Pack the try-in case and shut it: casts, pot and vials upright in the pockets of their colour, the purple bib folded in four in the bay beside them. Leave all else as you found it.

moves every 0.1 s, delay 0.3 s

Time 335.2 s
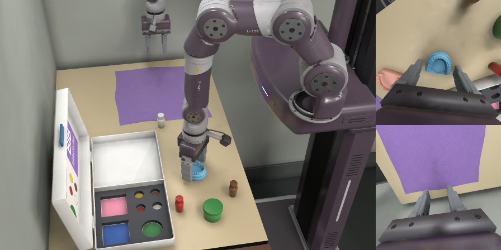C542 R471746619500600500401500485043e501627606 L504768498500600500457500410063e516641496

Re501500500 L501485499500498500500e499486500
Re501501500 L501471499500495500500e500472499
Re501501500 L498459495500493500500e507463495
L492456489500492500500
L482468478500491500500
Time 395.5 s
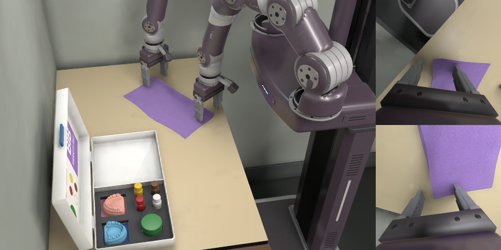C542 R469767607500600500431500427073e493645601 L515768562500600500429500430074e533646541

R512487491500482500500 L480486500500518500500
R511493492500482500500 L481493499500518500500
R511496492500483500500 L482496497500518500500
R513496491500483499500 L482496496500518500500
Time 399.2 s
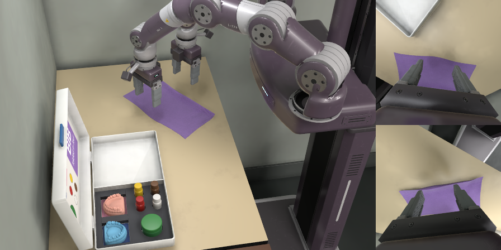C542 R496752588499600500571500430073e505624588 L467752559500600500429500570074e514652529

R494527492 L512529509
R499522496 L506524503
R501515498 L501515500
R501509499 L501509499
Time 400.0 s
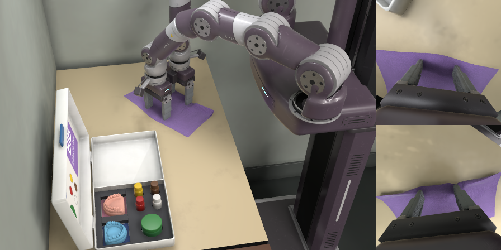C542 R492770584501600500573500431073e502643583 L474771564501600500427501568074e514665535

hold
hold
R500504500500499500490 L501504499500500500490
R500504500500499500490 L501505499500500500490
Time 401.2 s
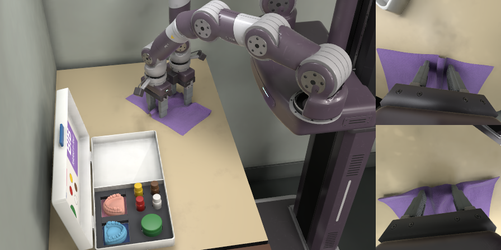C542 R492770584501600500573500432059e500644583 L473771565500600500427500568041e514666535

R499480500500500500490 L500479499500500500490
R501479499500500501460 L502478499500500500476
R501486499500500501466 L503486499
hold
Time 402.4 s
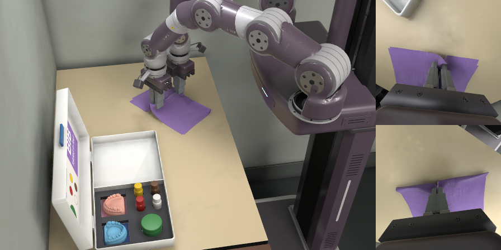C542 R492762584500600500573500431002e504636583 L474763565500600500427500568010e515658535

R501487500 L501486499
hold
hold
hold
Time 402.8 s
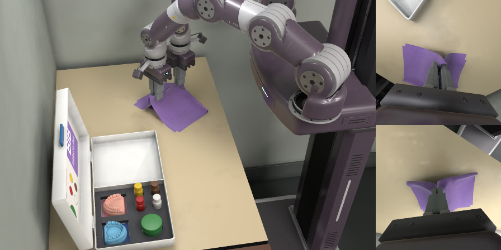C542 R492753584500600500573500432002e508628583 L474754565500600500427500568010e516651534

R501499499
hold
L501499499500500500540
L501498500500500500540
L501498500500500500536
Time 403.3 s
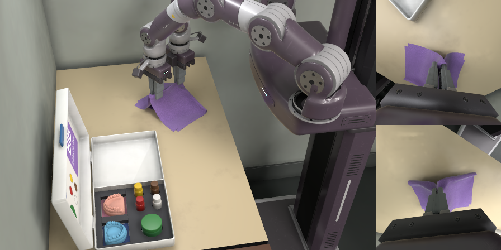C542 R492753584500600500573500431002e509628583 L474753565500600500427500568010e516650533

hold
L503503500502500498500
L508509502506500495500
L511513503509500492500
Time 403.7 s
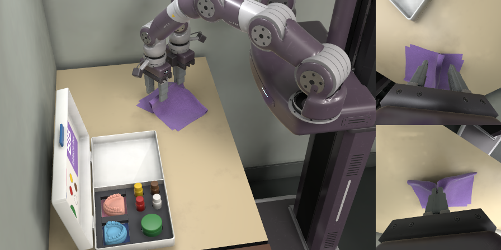C542 R492753584500600500573500431002e509628583 L474753565500600500427500568054e516650534

R501499499 L511514503510500491500
L508510503508501494500
L505504501504500497500
hold
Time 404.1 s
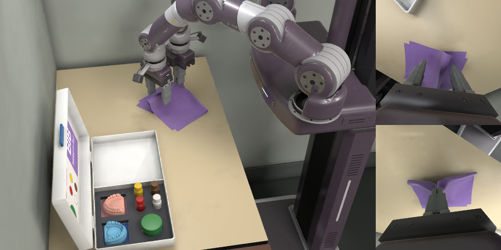C542 R492753584500600500573500431002e509628583 L476757566507600507427501568060e515653532

hold
hold
L502507500
L503513501500501500500
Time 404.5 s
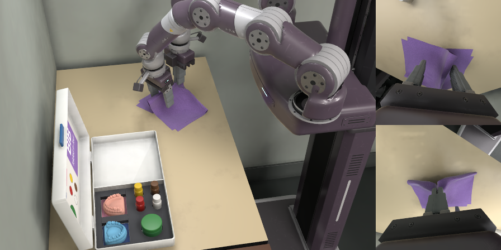C542 R492753584500600500573500431002e509627583 L478759566513598514427500568060e513655531

L502510501
hold
hold
hold
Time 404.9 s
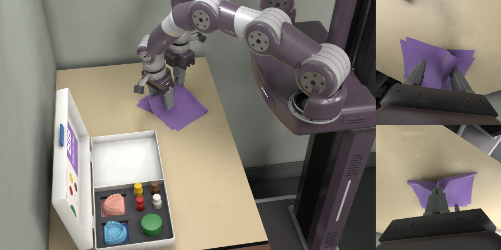C542 R492753584500600500573500431002e509628583 L479762567513598514427500569060e513658531

L501499499500500501460
R501500499 L501500499500500501460
L501500499500500500460
hold
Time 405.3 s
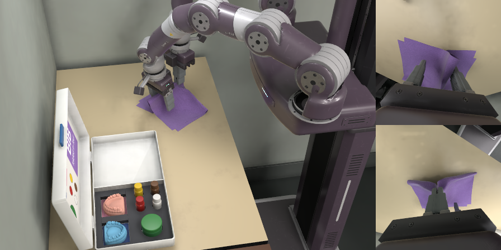C542 R492753584500600500573500431002e509627583 L479763567513598514428500569056e513659531

hold
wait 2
R501498500 L502497500
R501493500 L502489500
R501487499 L502481499
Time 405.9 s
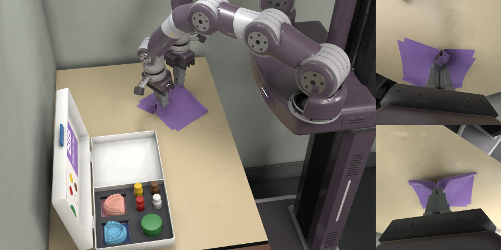C542 R492753584500600500573500431002e509628583 L479764567513598514428500569007e513659531

R502486499 L501478499
R501487499 L501480499
R501492499 L501487499
hold
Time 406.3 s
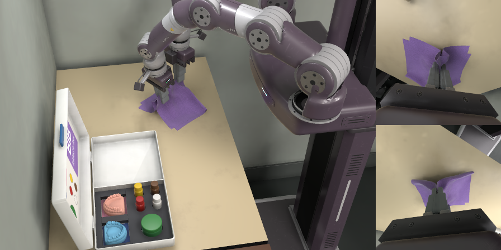C542 R492750584500600500573500431002e510625583 L479758567513598514427500569007e514655531

hold
hold
R501499500
R501497500 L501496499
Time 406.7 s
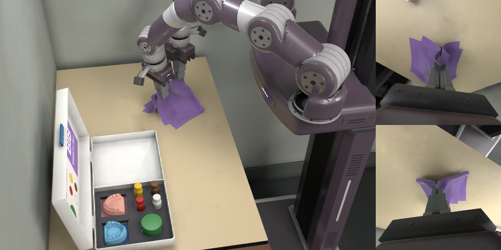C542 R492747584500600500573500431002e512623583 L479754567513598514428500569007e514651531

R501485499 L501484499
R501472499 L501471499
R502463499 L502461499
R502460499 L502458499
R501463499 L501461499
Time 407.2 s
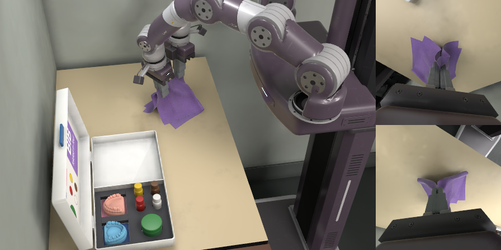C542 R491745584500600500573500431002e514621583 L479752567513598514428500569007e515649530

R501471500 L501469499
R501483500 L501482499
hold
hold
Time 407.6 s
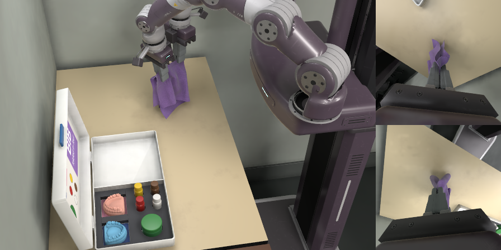C542 R492729584500600500573500431002e525610583 L479735567513598514427500569007e518638528

hold
R501499499
hold
hold
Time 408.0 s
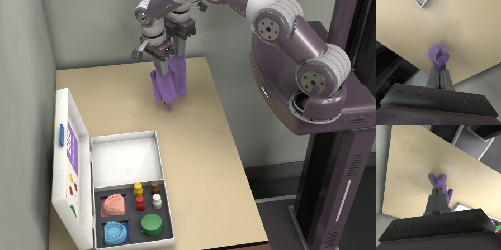C542 R492725584500600500573500431002e528608583 L479731567513598513428500569007e519635527

hold
hold
hold
hold
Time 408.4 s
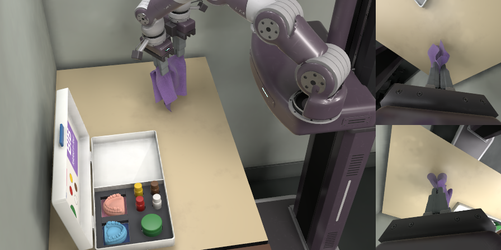C542 R492725584500600500573500431002e528608583 L479731567513598514428500569007e519635527

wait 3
R505497504501493500500 L509496500500492500500
R509495508501485500500 L518494502500485500500
R511494509500482500500 L522494502500483500500
R511494509501482500500 L522494502501482500500
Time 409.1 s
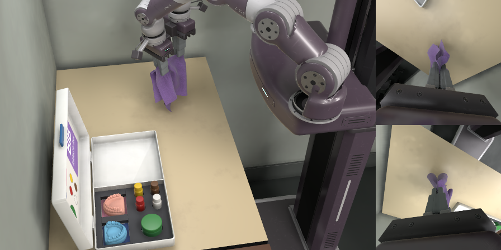C542 R492725584500600500573500431002e528608583 L479731567513598514428500569007e519635527

R509494508501483500500 L522494503501482500500
R509494507501482500500 L521494503500482500500
R509494507501482500500 L521494503500483499500
R509494507501482500500 L522494504500483499500
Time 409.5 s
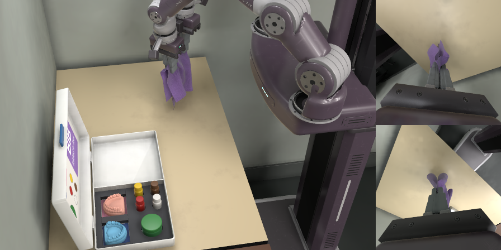C542 R495723588500600500587500451002e531606584 L487729568509598517413500549007e525628527

R509495507500483499500 L523494504500482500500
R509494506500483500500 L522494504500482500500
R509495505501482500500 L522494505500483499500
R509497505501483500500e501495502 L522497505500484499500e508496501
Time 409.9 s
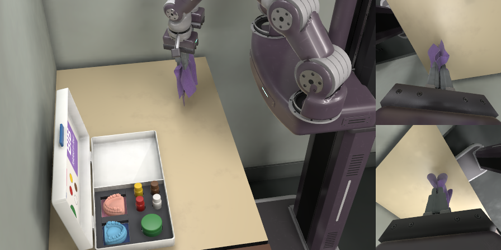C542 R499721591500600501597500476002e535604585 L496727570504598519403500525006e532622527

R506507504501488500500 L515508504500488500500e507500506
R501520502501493500500 L507519502500493500500e497509509
R496527500500497500500 L499527500500497500500e490517510
R492530498 L492530499e486521510
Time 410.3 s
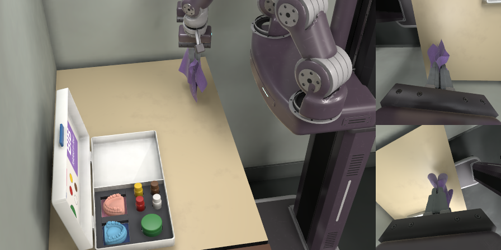C542 R502719594500600500600500502002e538602586 L505725573500598519400500499007e538617528

R486532497 L486531497
R479534495 L481532495
R471535494 L475532494
R465534493 L469530493
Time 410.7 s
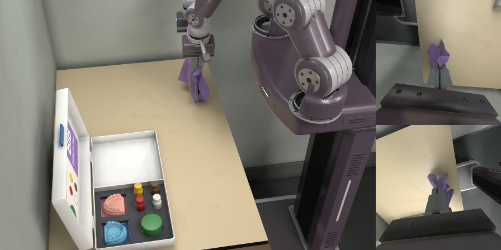C542 R501730594501600500600499508002e527608588 L505736573499598518400500492006e535623533

R462534493 L467529493
R462534493 L468528492
R463531493 L469526492
R465526494 L470522492
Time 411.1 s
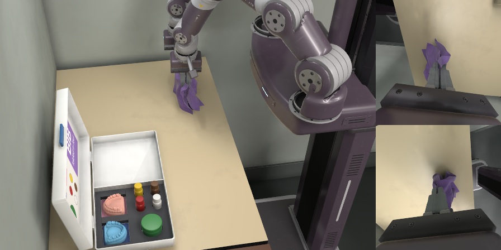C542 R489745592501600500600499508002e511622588 L495749572499598518400500492007e526636534

R468522495 L473518493
R470518495501500502500 L476515493
R473515496 L478511493
R477512497 L481509493
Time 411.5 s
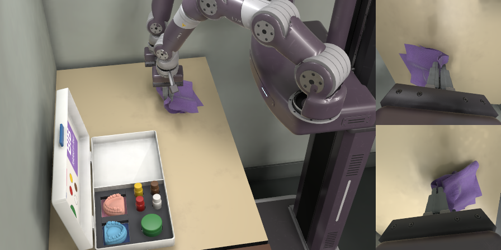C542 R474759589502600500600498508002e499637586 L481761569499598518400500492007e517650533

R485507499 L489505494
hold
hold
hold
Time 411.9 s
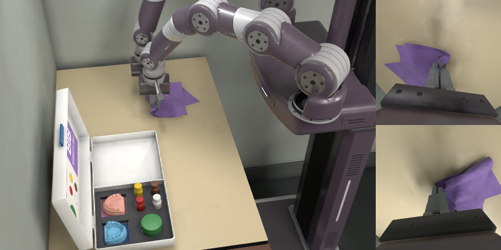C542 R463766586501600500600499509002e493646585 L471767568499598518400500492007e513660531

hold
R498500501501501501535 L501497497500500500535
R498499501
L501496499501501500500
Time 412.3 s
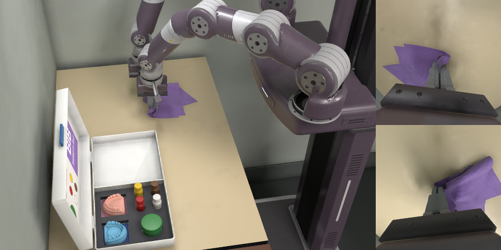C542 R462767586501600500600499509002e493647585 L470768567498598518400500492007e512661530

R500495500 L501496499
R501482502 L501485497
R502469504 L502472494
R507466505500504500500 L506461489
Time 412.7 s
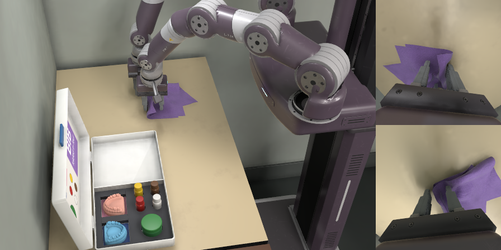C542 R461767586500600500600500508037e493647585 L470767567498598518400500492042e512660530

R513471506500509500500 L511458483499499500500
R516481505500514500500 L520468473495498499500
R516490504500517500500 L529483464492496499500
R517496504500518500500 L533493460490495499500
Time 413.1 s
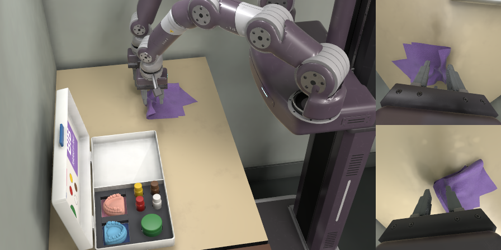C542 R462757588500600501600500506037e496638586 L471757564498598519400500492042e514650528

R517498504500518500500 L533497460490495498500
R517499502500519500500 L528498466491496498500
R518500501500519500500 L522498474493497498500
R518500500500518499500 L513499485
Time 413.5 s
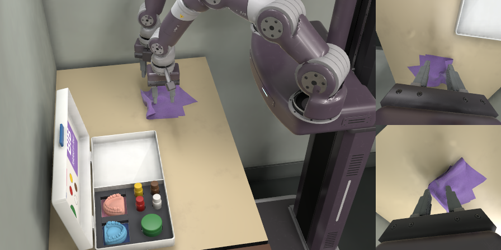C542 R469752591499600501598501482037e501632587 L482748551498599510401499487042e519635524

R518500499500518500500
R517500497500519500500
R517500495500519500500
R517501494500518500500
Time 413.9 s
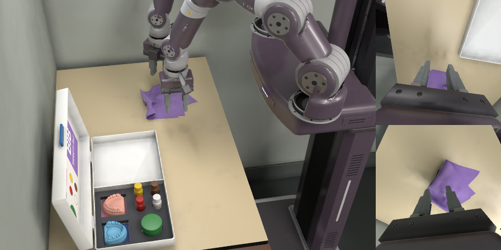C542 R476752591500600501590500456037e503630588 L491747540500600501402500482042e522630522

R517502493500518500500
R516501492500518500500
R516502491500519500500
R516502491500519500500
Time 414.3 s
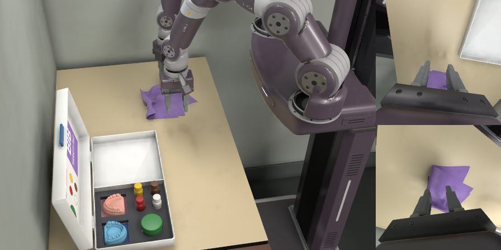C542 R483752590500600501574501433037e506629587 L491747540500600501402501482042e522630522

R515502491500519500500
R515502491500518500500
R516502490500518500500
R516502490500518500500
